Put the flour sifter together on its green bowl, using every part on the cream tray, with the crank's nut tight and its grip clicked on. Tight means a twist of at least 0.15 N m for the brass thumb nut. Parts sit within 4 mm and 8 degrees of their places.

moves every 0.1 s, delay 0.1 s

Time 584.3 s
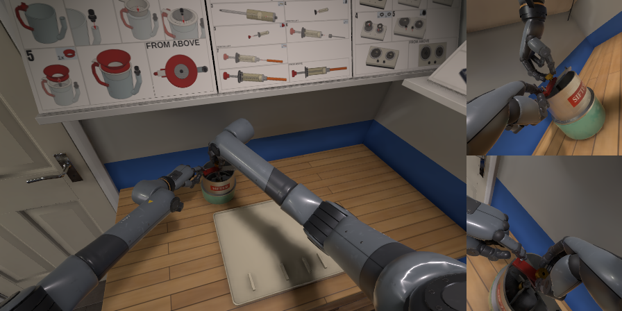C541 R486643400500600499452500588017t516531623i525565624m506564624r486542557e552601304 L464656387522589541460546421000t535423594i530390621m506460565r487463560e422601263

R499503500499550500500i500494499
R499503500499550499500t502511497i500496499m500495498e455483508 L502508494
R499504500499550499500t501504499i500499500m500498499
R500504499499548499500t500499500i500501500m500501500
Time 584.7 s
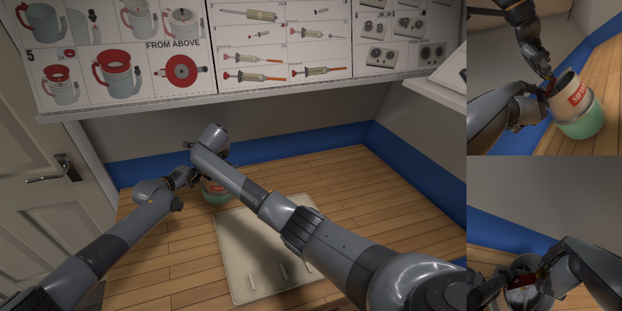C541 R485643400499600500526501597017t516531623i525565624m506563624r486543556e539602302 L464656387522589541460546421000t535423594i530390621m506460565r487463560e422601263

R501503498499532498500i500502500m500502500
R501503498500510498500t500499500i500503500m500503500
R501502498500484500500t500498500i500503500m500503500
R502501499500463500500e530513500
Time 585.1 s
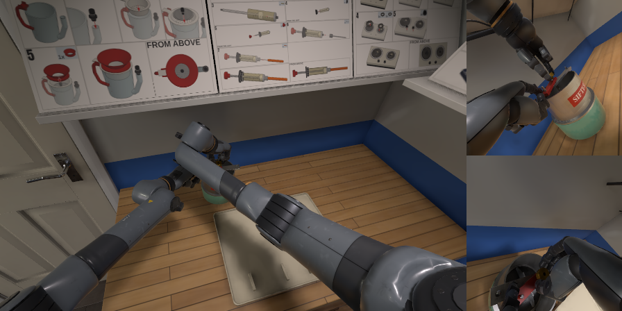C541 R485643400500600500556500583021t516529623i525567624m506566624r486543556e527595304 L464656387522589541460546421000t535423594i530390621m506460565r487463560e423601263

R503501499501453500500i500500499
R502501499501450500500t501498500i500500501m500502500r500499503
R501500499500450500500t501498500r500499504
R500500499500449500500t501500501i500502501m500499501r500498510
